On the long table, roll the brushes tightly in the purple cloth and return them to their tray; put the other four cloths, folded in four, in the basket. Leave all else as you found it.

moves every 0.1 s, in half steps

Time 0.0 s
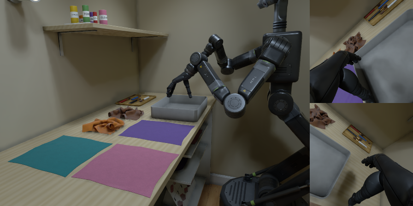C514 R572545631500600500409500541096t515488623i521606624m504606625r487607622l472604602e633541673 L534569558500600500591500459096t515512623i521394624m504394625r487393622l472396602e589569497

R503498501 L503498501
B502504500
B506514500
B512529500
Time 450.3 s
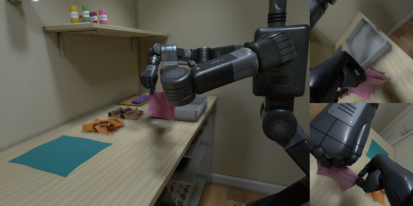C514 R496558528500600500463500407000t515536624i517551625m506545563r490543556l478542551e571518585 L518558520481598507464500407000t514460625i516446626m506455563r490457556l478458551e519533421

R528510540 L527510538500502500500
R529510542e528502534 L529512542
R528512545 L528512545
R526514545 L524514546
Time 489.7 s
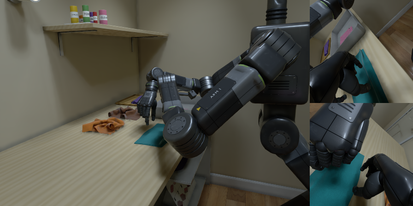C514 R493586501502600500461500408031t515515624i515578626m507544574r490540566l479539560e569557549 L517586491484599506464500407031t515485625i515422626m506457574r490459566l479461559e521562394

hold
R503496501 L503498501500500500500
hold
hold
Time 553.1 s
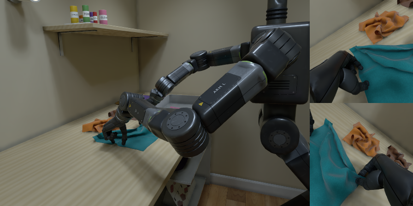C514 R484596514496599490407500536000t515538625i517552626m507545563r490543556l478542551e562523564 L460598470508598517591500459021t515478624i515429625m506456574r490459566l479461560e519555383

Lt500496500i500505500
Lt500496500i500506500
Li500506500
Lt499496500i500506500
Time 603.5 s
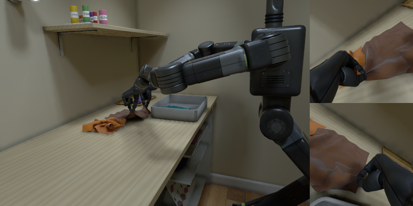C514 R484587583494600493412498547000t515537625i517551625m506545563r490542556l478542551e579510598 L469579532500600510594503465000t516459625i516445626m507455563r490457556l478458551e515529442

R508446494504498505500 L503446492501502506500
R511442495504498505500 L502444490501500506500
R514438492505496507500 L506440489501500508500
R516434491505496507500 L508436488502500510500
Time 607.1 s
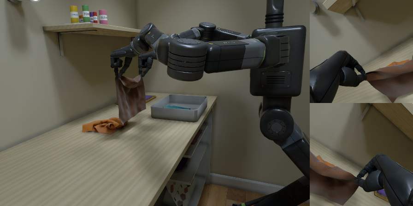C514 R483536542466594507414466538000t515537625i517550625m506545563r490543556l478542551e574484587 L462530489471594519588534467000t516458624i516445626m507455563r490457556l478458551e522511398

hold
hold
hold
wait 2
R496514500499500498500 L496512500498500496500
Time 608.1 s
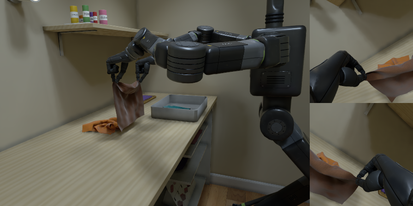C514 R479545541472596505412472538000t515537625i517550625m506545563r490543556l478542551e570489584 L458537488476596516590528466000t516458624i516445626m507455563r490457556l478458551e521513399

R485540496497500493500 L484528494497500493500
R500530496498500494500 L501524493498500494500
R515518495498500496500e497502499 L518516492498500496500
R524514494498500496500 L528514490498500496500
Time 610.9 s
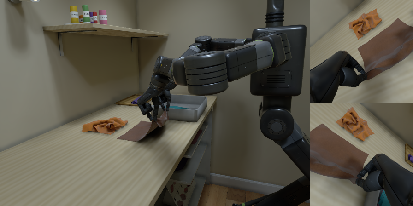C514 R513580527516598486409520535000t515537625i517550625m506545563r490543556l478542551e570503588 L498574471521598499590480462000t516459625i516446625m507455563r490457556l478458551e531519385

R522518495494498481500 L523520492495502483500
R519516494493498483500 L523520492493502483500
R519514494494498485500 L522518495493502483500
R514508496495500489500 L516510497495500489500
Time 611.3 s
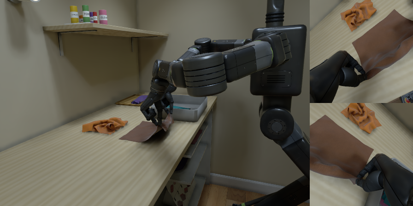C514 R517584525528594482411532533000t515537625i517550625m506545563r490543556l478542551e570505588 L502579469533594494587468462000t516459625i516446625m507455563r490457556l478458551e531520386

hold
hold
hold
hold
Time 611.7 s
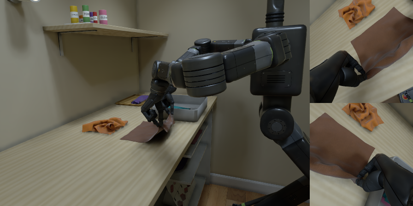C514 R518584525530594481412535533000t515537625i517550625m506545563r490543556l478542551e570506588 L503579469535594494586466463000t516459625i516446625m507455563r490457556l478458551e531520387

hold
hold
hold
hold
R501504502498500496500 L502506499498502494500
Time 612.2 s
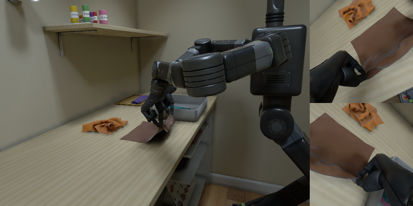C514 R518584525530594481412535533000t515537625i517550625m506545563r490543556l478542551e570506588 L503579469534594494586466463000t516459625i516446625m507455563r490457556l478458551e530520387

R501510502495500489500 L502516499494502487500
R501516502494498485500 L502522499493502483500
R502518504494498485500 L502524499493500483500
R502520504494498487500 L504526500494500487500
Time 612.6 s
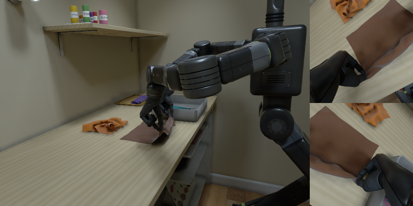C514 R518588525539589478416544531000t515537625i517550625m506545563r490543556l478542551e569509587 L503584468545589489581454464000t516460625i516446625m507455563r490457556l478458551e529522390

R503520503495500489500 L506528499496500491500
R503522501497500493500 L506528499
R503520501498500496500 L506526499499502498500
R503516501499500498500 L504522500499502498500
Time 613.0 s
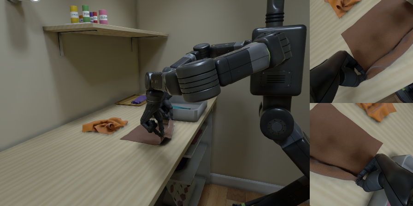C514 R518592525544587476418549530000t515537625i517550625m506545563r490543556l478542551e569513586 L504590468548587488579451464000t516460625i516446625m507455563r490457556l478458551e528524391

R503514501499500498500 L504518500
L504510500
R503502501
hold
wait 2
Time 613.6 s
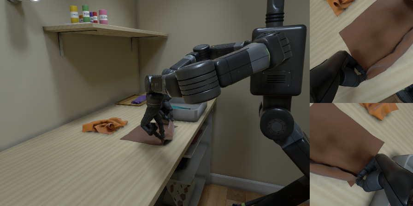C514 R518594525544586476418550529000t515537625i517550625m506545563r490543556l478542551e569514585 L505592468548587487579451464000t516460625i516446625m507455563r490457556l478458551e528525391

R506496499502500506500i506472485e498488501 L504498498502498504500
R510496498505500511500t503521492i504483492m500500502r500499502l500499501 L507500497503498507500e504492489
R512494497506502515500t501501498i499507500m500499507r500499504l501498505 L511500495502500510500
R512492497505502515500t501487500i499518500m500500508r500498508l500499506 L512498497503500512500
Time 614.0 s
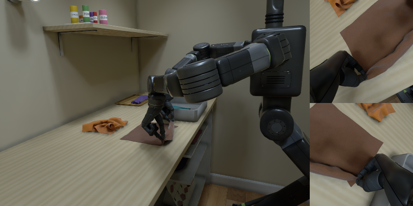C514 R519594525539590478416544531000t514537624i516552626m506544566r490542558l478541552e569512586 L505592467545589489581454464000t516460625i516446625m507455563r490457556l478458551e529524390

R514492496505502517500t501484500i499519499m500499504l501498507 L514502496505498511500
R514492496505500517500i499516500m500500502r500499505 L515502495505498511500
R515490494508500518500t500494500i499507500m500500502 L515502495505500511500
R517488493509502520500t500499500i500501500l500500501 L515502494506500513500
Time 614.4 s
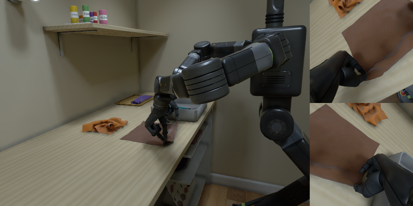C514 R521592524527595482411532533021t515522624i515572625m506544571r490540565l479539559e570510588 L508593466538592492585462463000t516460625i516446625m507455563r490457556l478458551e532524386

R517486493509502520500m500500502r500500501 L515504494506500513500
R515484495509502520500i500499500m500500502 L515504495506498513500
R514484496509502520500e499490498 L516504497506498513500
R512484497506502519500e498490494 L515504495504498514500
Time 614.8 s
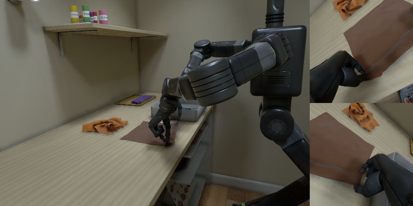C514 R523590523515598487408518536020t515522624i515571625m506544573r490540566l479539560e570508588 L510594465530595496588470462000t516460625i516446625m507455563r490457556l478458551e535524382

R509484496506500515500m500500501e496488495 L515504494504500514500
R507484497506500513500 L514504496505500511500
R504484498505500511500 L513502494505500511500
R504484500502502510500 L512500497504498509500
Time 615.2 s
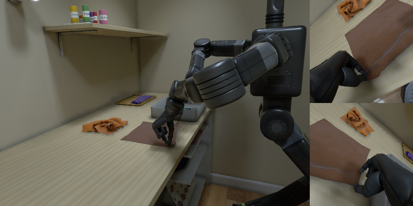C514 R524587522503600492407506537020t515522624i515571625m506544574r490540566l479539560e569506587 L512596464521598499590480462000t516459625i516446625m507455563r490457556l478458551e538524379

R504486500504500509500 L512502497504498509500
R506488499504500509500 L510502498503500507500
L506500499502500506500
L504498500
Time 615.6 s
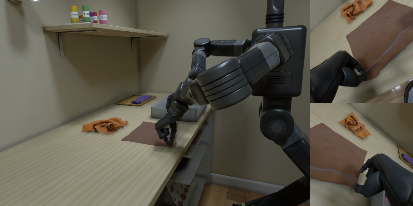C514 R524585522497600494407500537020t515522624i515571625m506544574r490540566l479539560e569506586 L513596464516599501591486462000t516459625i516446625m507455563r490457556l478458551e540525378

hold
hold
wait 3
R502500504
hold
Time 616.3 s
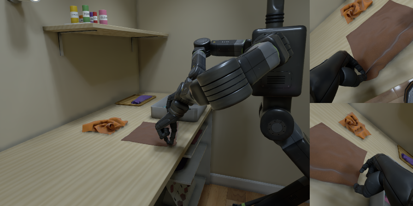C514 R524585522497600494407500537020t515522624i515571625m506544574r490540566l479539560e569506586 L513596464516599502592486462000t516459625i516446625m507455563r490457556l478458551e540525377

hold
hold
Rt500499500i500501500 L506498499501500508500
R501498502 L512496497505500515500t501482492i503517492m500500502r500501502l500501501
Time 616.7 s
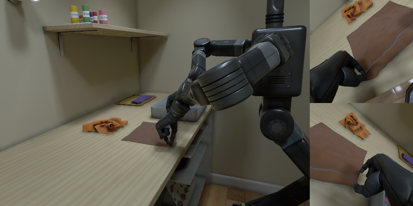C514 R524585522497600494407500537021t515522624i515572625m506544574r490540566l479539560e569506587 L514596463513599502592489462000t516459625i516446625m507455563r490457556l478458551e540525377

L511492495506498515500t499503498i500497498m500501506r500502506l501502505
R499498503 L508486499505498511500t499519500i499483500m500503508
L503482501503500507500t499521500i499480500m500501508l501501506
R499498503 L499480503502500506500i499484501r500500502
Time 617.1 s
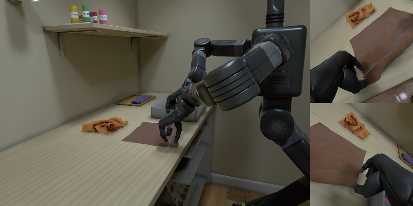C514 R523585523497600494407500537022t515521624i515572625m506544574r490540566l479539560e569506587 L515594463505600506593497462019t515477624i515429625m507457572r490459562l479461557e543524375

R498498501 L496482502t500506500m500500502r500500502l500501502
R498498501 L499482503502498504500i500499500m500500502l500500502
L499484503r500500502l500500501
R499498503 L497484503
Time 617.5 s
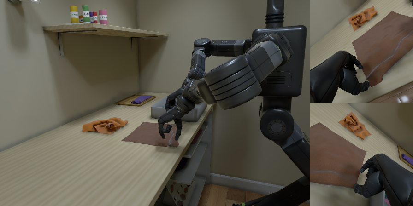C514 R523585523497600494407500537022t515521624i515572625m506544574r490540566l479539560e569506587 L514591463503600507593499463023t515480624i515426625m507457574r490459564l479461559e543523374

R492500508 L486482508r500500502
R484504513 L473478514500498500500
R479508516500498500500 L460480519500496500500
R475510517e501498502 L450484521
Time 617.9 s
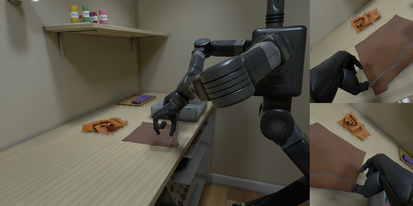C514 R519587525498600494407500537022t515521624i515572625m506544574r490540566l479539560e570507587 L507587466503600507594499465023t515480624i515426625m507457574r490459566l479461559e541523376

R473508518500496500500 L447494523498498501500
R474508516 L447502523e471504530
R476506515500498500500 L453508523
R481506512 L462506519500500500500
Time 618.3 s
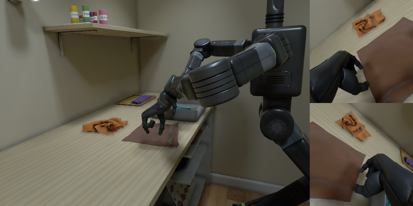C514 R514589528498600494406501535022t515521624i515572625m506544574r490540566l479539560e570507588 L497588470503600506594499465023t515480624i515426625m507457574r490459566l479461559e535524382

R491502508 L481504511
L493498505
hold
hold
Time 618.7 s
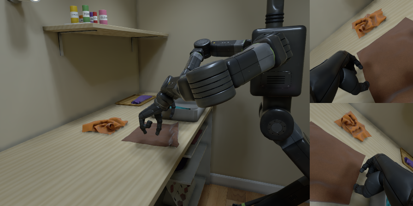C514 R513589529498600494406500535022t515521624i515572625m506544574r490540566l479539560e570507588 L495589471503600506594499465023t515480624i515426625m507457574r490459566l479461559e534525384

hold
R500512500 L504512498t500498500
R500526496 L507526495t500493499i500505500m500500499r500500499l500500499
R500534496 L507534497t500499500i500500501m499500500r500501500l501500500
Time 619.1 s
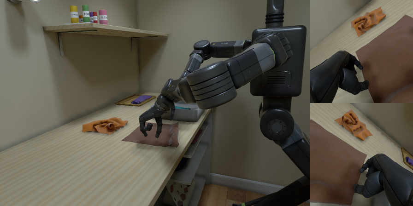C514 R513592528498600494406500535022t515521624i515572625m506544574r490540566l479539560e569509587 L495591471503600506594499465021t515477624i515428625m507457574r490459566l479461559e534526384

R502530499 L504530500t500495499i500505499m500500499r500500499l500500499
R503526501 L503524501t500503500i500499500m500500501r500500501l500500501
R503524503e498512494 L503522501
R503518501 L503518501
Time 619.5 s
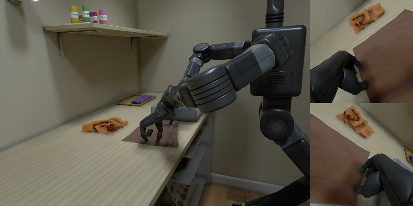C514 R512598528498600494406500535022t515521624i515572625m506544574r490540566l479539560e569513586 L495598471503600506594499465020t515478624i515428625m506457575r491460566l479461560e534528384

R503514501 L503512501
R504510500499500498500 L502506499
hold
Lt500501501
Rt501503500i500498500
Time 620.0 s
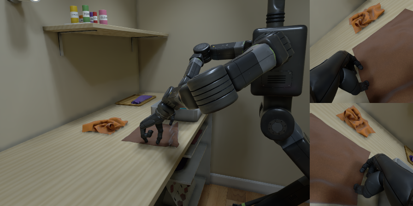C514 R512598528498600494406501535022t515522624i515573625m506544574r490540566l479539560e569514586 L495598471503600507594500465021t515478624i515428625m506457575r491460566l479461560e535529384

Rt501507499i501494499m500500497r500500497l500501498 Li499499501
Rt501515497i501486497l501500497 Lt500495500i500504500
Rt502524494i503478494m500500497r500500497l501500497
R501508502500500500500t502525492i503478493m500500497r500500497l501501497 Lt500494500i500506500
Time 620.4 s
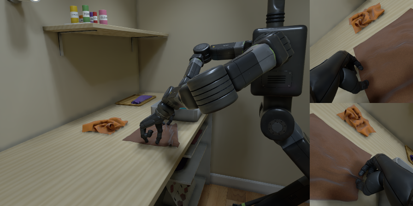C514 R513599528499600493406501535001t516535621i517559622m506544571r490540563l479539557e569514586 L495598471503600507594500465018t515476625i515430625m506457575r491460566l479461560e535529384

Rt502518493i502484494m500500497r500500497l501500498 Lt500495500
Rt502514495i502487496m500500497r500500497l500500498 Lt500495500i500505500
Rt502515495i502487495m500500497r500500497l500500498 Lt500495500i500506500
Rt502516494i503485494m500500497l500500498 Lt500495500i500506500
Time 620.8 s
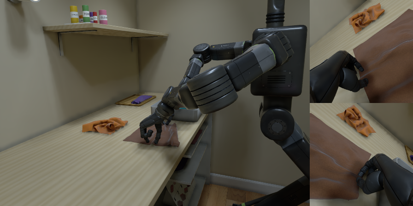C514 R513599528498600493406501535000t516540621i518554622m506544567r490540560l479540554e569514586 L495598471503600507594500465011t515471625i515435626m506457575r491460566l479461560e535529384

Rt502518493i502484493m500500497r500501497l500501498 Lt500495500i501506500
Ri501483493m500500497l500501498 Lt500494500i501507500
Lt500494500i501507500
Rt501519492i501482492m500501498r499501499l500501499 Lt500494499i501507499
